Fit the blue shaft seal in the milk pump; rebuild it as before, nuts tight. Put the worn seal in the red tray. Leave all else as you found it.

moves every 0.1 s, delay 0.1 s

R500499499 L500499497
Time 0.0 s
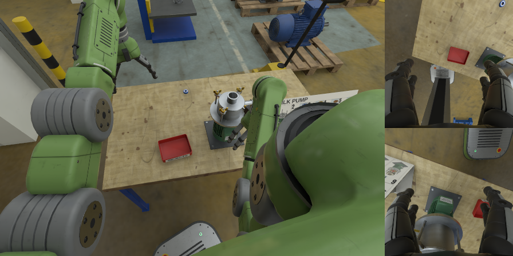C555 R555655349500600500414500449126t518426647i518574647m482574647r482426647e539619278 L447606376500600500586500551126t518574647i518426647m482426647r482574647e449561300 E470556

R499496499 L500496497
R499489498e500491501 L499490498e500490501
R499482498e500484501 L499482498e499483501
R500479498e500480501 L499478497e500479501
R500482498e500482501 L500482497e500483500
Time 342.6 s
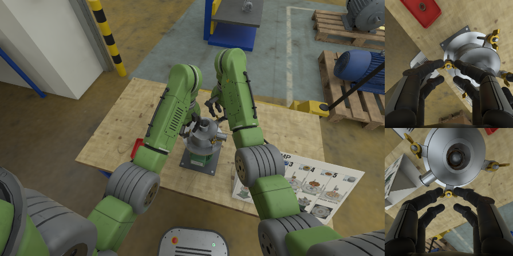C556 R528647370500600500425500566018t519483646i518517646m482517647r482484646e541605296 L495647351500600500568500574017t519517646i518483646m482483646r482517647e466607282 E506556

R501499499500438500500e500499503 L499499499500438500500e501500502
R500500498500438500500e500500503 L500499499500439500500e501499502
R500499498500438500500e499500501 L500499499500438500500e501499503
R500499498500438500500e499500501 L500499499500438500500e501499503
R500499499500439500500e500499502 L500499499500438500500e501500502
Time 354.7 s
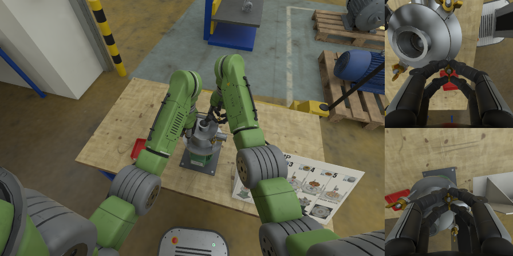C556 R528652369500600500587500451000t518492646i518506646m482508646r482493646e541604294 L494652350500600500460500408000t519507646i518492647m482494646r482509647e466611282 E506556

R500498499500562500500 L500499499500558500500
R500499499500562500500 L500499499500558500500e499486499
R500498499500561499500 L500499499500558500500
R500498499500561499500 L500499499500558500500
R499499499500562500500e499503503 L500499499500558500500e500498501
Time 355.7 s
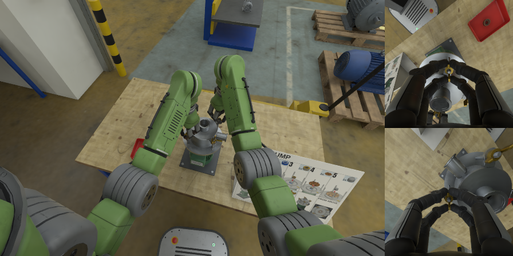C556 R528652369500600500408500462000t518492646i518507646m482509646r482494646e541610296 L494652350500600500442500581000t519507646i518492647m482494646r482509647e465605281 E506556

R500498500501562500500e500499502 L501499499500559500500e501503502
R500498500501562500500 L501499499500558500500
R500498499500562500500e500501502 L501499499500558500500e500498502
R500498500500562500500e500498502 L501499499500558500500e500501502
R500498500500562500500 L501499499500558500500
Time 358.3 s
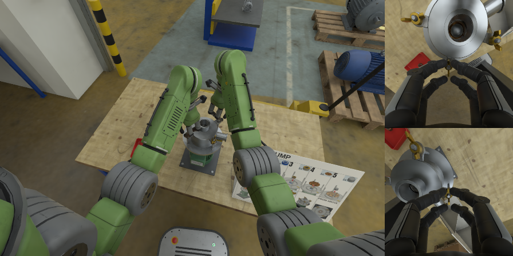C556 R528648370500600500570500571006t518488646i518510646m482512646r482490646e541610297 L494648351500600500569500428006t519511645i518489646m482490646r482511647e465603281 E506556

R500500499500441500500r500495501 L500500499500440500500t500505501
R500500498500438500500m500502500 L500499499500438500500
R500499498499438500500i500502500e500495500 L500499498500439500500e501506503
R500499498499438500500r500499500e500498503 L500499498500439500500m500499500e501501502
R500499499500438500500e499500503 L500500498500438500500e501499501
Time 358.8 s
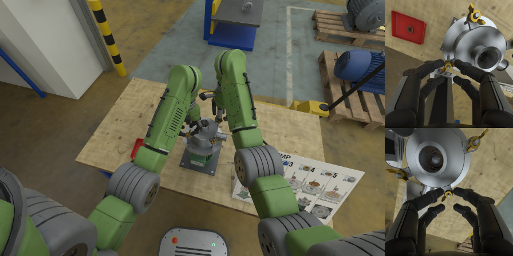C556 R528648369500600500471500596017t518484646i518516646m482516646r482484647e541607296 L494647350500600500597500526017t519517646i518483646m482484647r482517647e466607282 E506556

R500499499500438500500e500500502 L500500499500438500500e501499502
R500499499500438500500e500500502 L500500499500438500500e501499502
R500499498500438500500e499500502 L500499499500438500500e501499502
R500499498500438500500e500500500 L500499499500438500500e501500502
R500499498500438500500e500499502 L500499499500438500500e501500502
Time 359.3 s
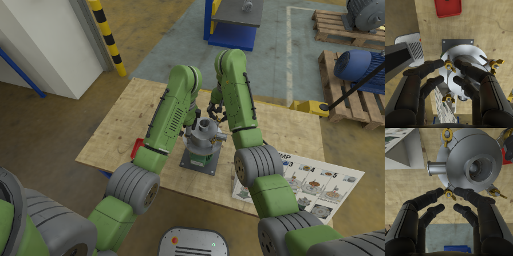C556 R528647369500600500401500516018t518484646i518517646m482516646r482483647e541607296 L494647350500600500518500598017t519517646i518483646m482483647r482517647e466607282 E506556

R500500499500438500500e499499502 L500499499500438500500e501500503
R500500499500442500500e500500502 L500499499499442500500e501499502
R501499499500463500500 L500500499499463500500
R501499499500486500500 L500500499500486500500
hold
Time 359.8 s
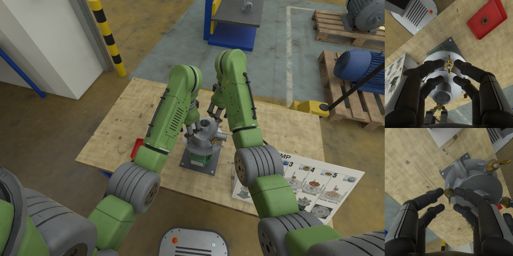C556 R528647370500600500426500433018t518484646i518517646m482516646r482483647e541607296 L494648351500600500435500576017t519517646i518483646m482483647r482517647e466607282 E506556

L500499498
R500500498t500503500i500498500m500498500r500503500 L500500498t500498500i500502500m500503500r500497500
R500507498500501500500t500505500i500496500m500496500r500505500 L499508498t500495500i500505500m500505500r500495500
R499514499r500505500 L499514499500501500500m500505500r500495500
R499512499500501500500t500505500i500496500m500496500r500505500 L500512499t500495500i500505500m500505500r500495500
R500504499t500505500i500496500m500496500r500505500 Lt500495500i500505500m500505500r500495500
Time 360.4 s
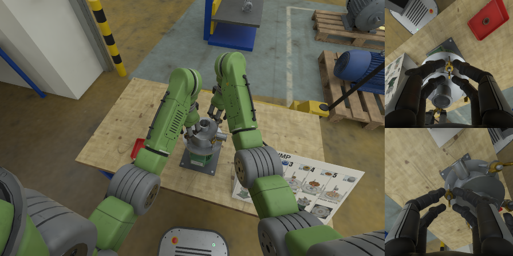C556 R528651370500600500425500433011t518488646i518514646m482514646r482487647e541609296 L494651351500600500436500576010t519513646i518487646m482487647r482513647e466610282 E506556

Rt500505500i500496500m500496500r500505500 Lt500495500i500505500m500505500r500495500
R500499498500504500500t501500500i500496500m500496500r500505500 L499499498500504500500t500495500i500505500m500506500r500499500
R500499498500522500500i500496500m500501500r500505500 L499499498500522500500t500499499i500502499m500502499r500497498
R500499498500542500500i500496501m500501500r500501500 L500499499500542500500t500496498i500508497m500506497r500491496
R500499499501553500500i500496500 L500500499500553500500t500493496i500514493m500511494r500484493
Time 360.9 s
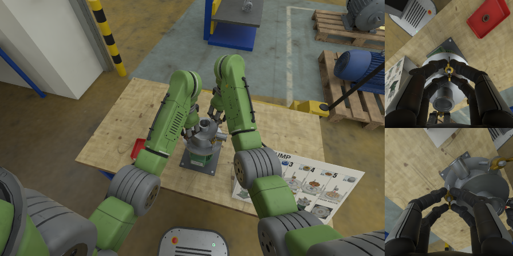C556 R528652369500600500417500444003t519490647i518509646m482511647r482493647e541610296 L494652350500600500446500584001t519507647i518490647m482493647r482511647e465610281 E506556

R500499499500554500500t500504498i500498499m500495498r500504498 L500499499501554500500t500491495i500516492m500513493r500483492
R500500498500547500500t500508497i500494496m500489496r500510496 L500499499501547500500
R500499499500538500500t500512495i500489494m500484494r500515493e500500502 L499498499500538500500t500492496r500485493e500497500
R499499499500529500500i500487493m500484493r500515493 L499498499500529500500
R499499499500521500500i500488494 L500498499501521500500m500512494
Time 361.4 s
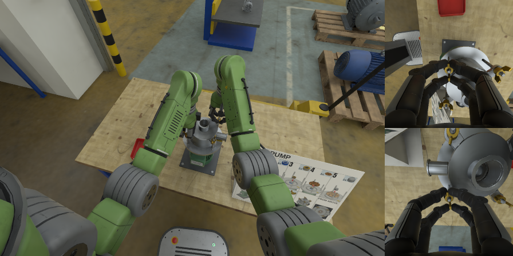C556 R528652369500600500403500526000t519490647i518506646m482511647r482496646e541614297 L494653350500600500529500596000t519507645i518492646m482494646r482508646e465606281 E506556

R499499499500515500500 L500498499501515500500
R499499499500511500500 L499498499500511500500
R499499499500506500500 L499498500500506500500
hold
hold
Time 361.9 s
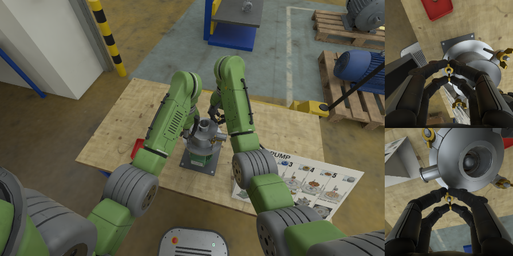C556 R528653369500600500414500550000t519490647i518506645m482511646r482496646e540614297 L494653350500600500552500585000t519506645i518491646m482494646r482508646e465606280 E506556

R499499499500504500500 L500498499500505500500
R499499499500509500500 L500498499500509500500
R499499499500510500500 L499498499500510500500e501503502
R499498499500509500500e500496500 L499498499500509500500e501505502
R499498499500506500500t499511495i500490495 L500498499500506500500
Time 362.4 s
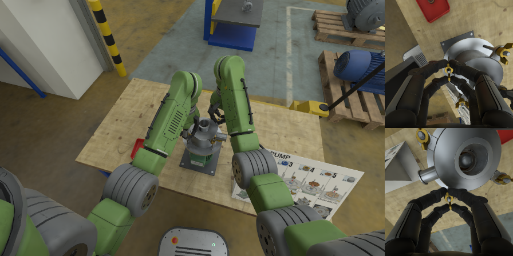C556 R528652369500600500419500559000t519490647i518505645m482511646r482496646e540614297 L494652350500600500560500580000t519506645i518491646m482494646r482509646e465606281 E506556

hold
hold
R499499499501505500500 L499498500500505499500
R499499499501509500500 L499498500500510499500
R499499499500510500500 L499498499501511500500
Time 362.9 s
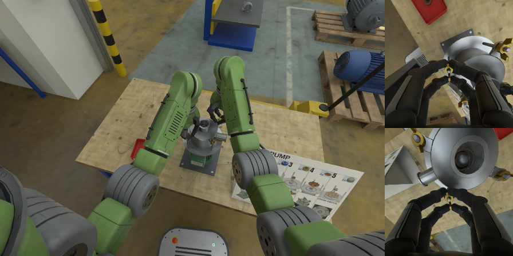C556 R528653369500600500424500564000t518490647i518505645m482511647r482496646e540614297 L494653350500600500566500575000t519506645i518490646m482494646r482509647e465607281 E506556

R499499499500510500500 L500498499501510500500
Lt500494497i500517492m500510495
Ri500491496r500512493 L499498500500503500500
hold
hold
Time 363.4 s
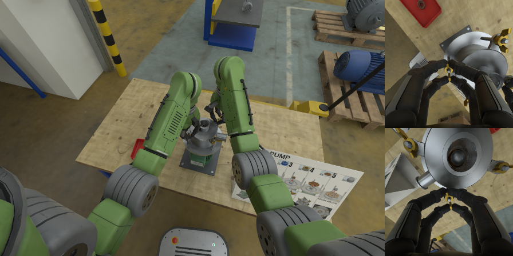C556 R528653369500600500432500573000t518489647i518505645m482512647r482497646e540615297 L494653350500600500575500566000t519505645i518490647m482495645r482509647e465606281 E506556

Rt500509496i500494497m500487495r500509496 L499498499500500500500t500496498i500513494m500508497r500487495
Rt500503499i500498499m500495499r500503499 L499498499500499500500t500499499i500505498m500503499r500496498
R499498499500501500500t500499500i500501500m500501500r500499500 L500499500500500500500t500501500i500499500m500499500r500501500
Rt500499500m500501500 Lt500501500i500499500m500499500
R500499499t500499500i500502500m500502500r500499500 L499499499500502500500t500502500i500499500m500498499r500502500
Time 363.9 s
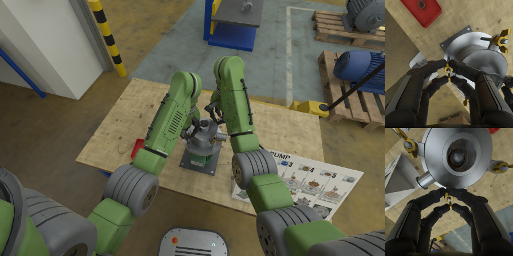C556 R528653369500600500432500574002t518488647i518506645m482513647r482495646e540615297 L494653351500600500575500566002t519506645i518488647m482493646r482511647e465606281 E506556

R500497499t500498500i500503500m500502500r500498500 L499497499500501500500t500503500i500499499m500498499r500502499
R500486499t500495499i500508500m500505499r500493499 L498484499500499500500t500506500i500495499m500494499r500506499
R502475498500498500500t500489499i500513501m500510500r500484500e500493503 L496472499500496500500t500512501i500490500m500488501r500510500e501492505
R507474494500493500500t500486499i500518501m500515499r500480500 L488474499500488500500t500517501i500485500m500483501r500515500
R514481489500486500500t500490500i500515501m500511500r500483501 L478485501500479500500t500514501i500489500m500485501
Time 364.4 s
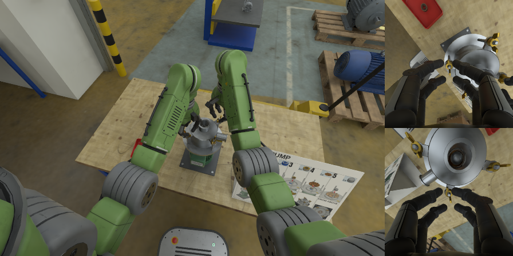C556 R528646369500600501431500572021t518479647i518515646m482520647r482485646e541612297 L493645351500600500573500569019t519516646i518481647m482485646r482518647e465603281 E506556

R524490483499477500500m500505500 L466494502500469500500
R531498479499470500500m500501500 L458499503500461500500t500504500
R536501477499466500500 L455501504499458501500
R538502475500464500500 L455502505499457501500
R538502475500462500500 L455502505500457501500
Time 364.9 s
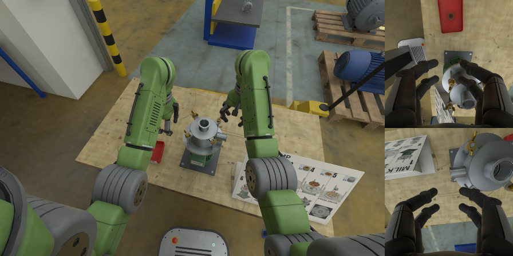C556 R543642360499600500405499532040t518472647i518527647m482528647r482472647e547607289 L474643353500600500517500598040t519528646i518472646m482472646r482528646e459605281 E506556

R538502475499462499500 L456502504500458500500
R538501475499463499500 L460501503500463500500
R536501476499465499500 L467501503500470501500
R531502480500470499500e505497490 L481500502500482501500e495498503
R525502484499476500500 L493500500
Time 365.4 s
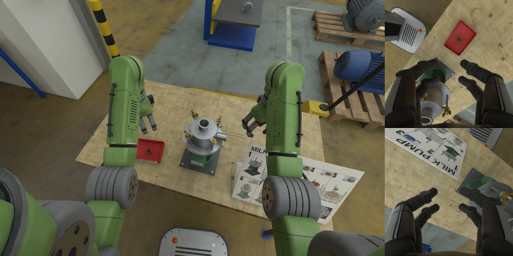C556 R562643348500600500406500467040t518472647i518528647m482528647r482472647e554605276 L453644355500600500453500588040t519528646i518472646m482472646r482528646e453608283 E506556

R515501490499486500500
Re500494496
hold
hold
hold
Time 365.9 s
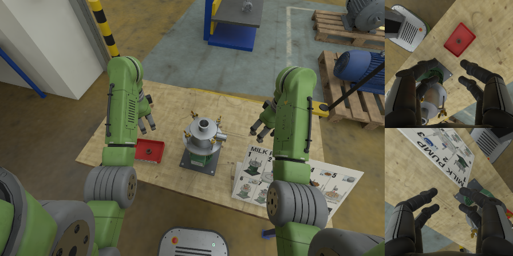C556 R567644345500600500413499451040t518472647i518528647m482528647r482472647e556605273 L453644355500600500451500587040t519528646i518472646m482472646r482528646e452608283 E506556

hold
L500499498
hold
L500499498
hold
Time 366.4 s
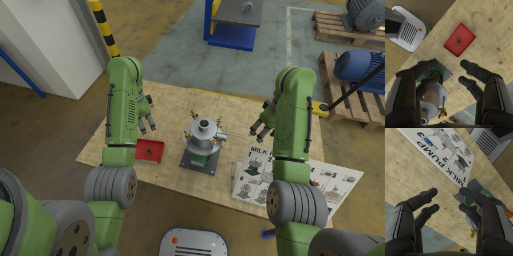C556 R567644345500600500413500451040t518472647i518528647m482528647r482472647e556605273 L453644355500600500452500588040t519528646i518472646m482472646r482528646e452608282 E506556

hold
hold
hold
hold
hold
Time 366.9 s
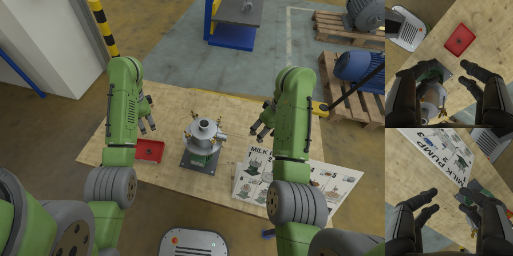C556 R567644345500600499413500451040t518472647i518528647m482528647r482472647e556605273 L453644355500600500452500588040t519528646i518472646m482472646r482528646e452608282 E506556

done
